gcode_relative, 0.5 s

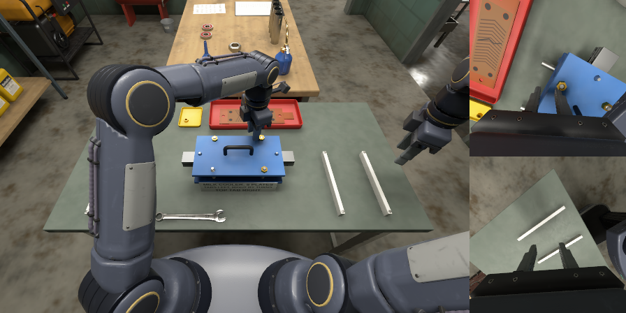R 360 -428 1016, 0 0 -100, -87 50 0, 45. L 495 -60 938, -1 0 -100, -93 -37 1, 28. Base. Head 0 55. Camera 43 0 1453, 57 0 -82, 0 -100 0

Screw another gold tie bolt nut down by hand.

T1 G91 G1 X0.8 Y-0.9 Z-0.7
T2 G91 G1 X-1.3 Y-29.4 Z-0.9 A0.0 B0.0 C0.0 S27.8
M100 (base) 0.7 0.0 0.0
